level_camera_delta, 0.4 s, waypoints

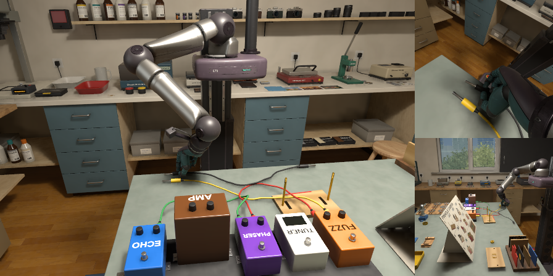R -105 501 799, -26 95 -19, -30 11 95, 0, tips 17 35 106, 19 57 108, 7 43 68, -10 40 60, -21 40 55. Base. Camera 499, -1 41 91, 100 1 0

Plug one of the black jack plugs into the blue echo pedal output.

R500480500500500500500t504523485i505477482m500500496r500500498l500501497 B500500500
